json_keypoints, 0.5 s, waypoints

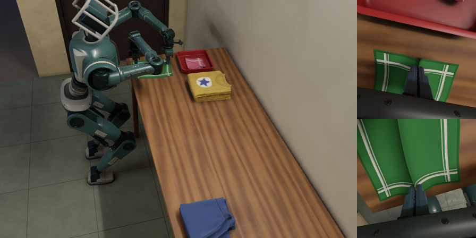R 282 138 42, 1 -1 -100, -8 -100 1, 2. L 492 126 42, 0 1 -100, -8 -100 -1, 2. Base. Camera 34 -1677 1384, 21 67 -71, 97 -25 5
{"right": {"points": [281.7, 139.4, 161.9, 283.3, 149.1, 41.8, 281.5, 127.3, 42.0]}, "left": {"points": [491.3, 125.0, 162.2, 491.1, 114.9, 42.1, 492.8, 136.8, 42.3]}, "base": [0.0, 0.0, 0.000]}

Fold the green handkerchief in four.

{"right": {"points": [282.6, 124.3, 219.7, 283.6, 128.9, 99.4, 281.9, 108.9, 100.3]}, "left": {"points": [493.0, 109.9, 219.7, 492.5, 96.6, 100.1, 494.0, 116.5, 99.5]}}
